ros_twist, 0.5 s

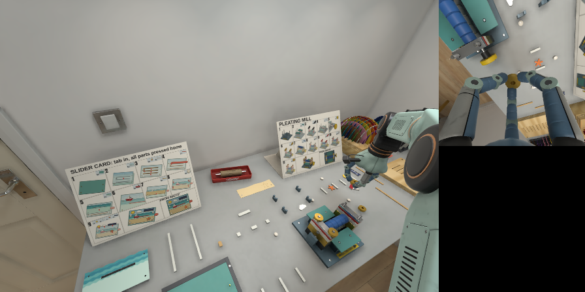R 440 -370 167, 1 0 -100, 80 -60 1, 21, tips 0 -17 146, 17 10 146, -16 9 146. Base. Camera 62 201 668, 79 -8 -60, -10 -100 0

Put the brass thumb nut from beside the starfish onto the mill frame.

twist: {linear: {x: -0.060, y: 0.067, z: 0.001}, angular: {x: -0.01, y: 0.00, z: 1.99}}
gripper: {position: 0.006}
thumb: {thumb_x: 0.000, thumb_y: 0.000, thumb_z: 0.000}
index: {index_x: 0.000, index_y: 0.000, index_z: 0.000}
middle: {middle_x: 0.000, middle_y: 0.000, middle_z: 0.000}
cmd_vel: {linear: {x: 0.000, y: 0.000}, angular: {z: 0.000}}
